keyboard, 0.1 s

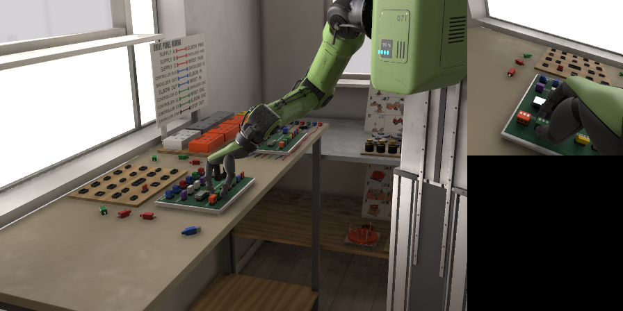R -61 507 1305, -14 94 -32, -91 1 41, 9, tips 16 33 124, 23 57 126, 7 57 126, -10 43 56. Base. Camera 545, -1 30 95, 100 4 0

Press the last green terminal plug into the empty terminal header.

> z4 thumb 0 -2 0 index 0 1 0 middle 0 1 0
